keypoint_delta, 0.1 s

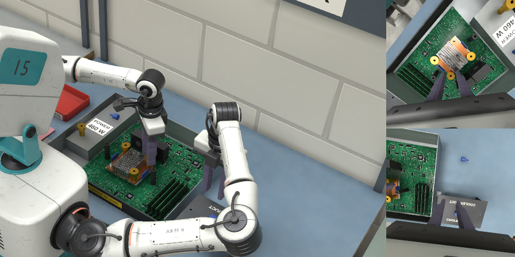R 137 1165 1077, 0 100 0, 83 0 -56, 34. L -42 1209 1237, 0 100 0, -33 0 94, 34. Base. Camera 1265, 5 66 75, 100 -7 0

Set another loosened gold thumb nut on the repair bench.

R500500500 L500500499511500470489500534 B500500500
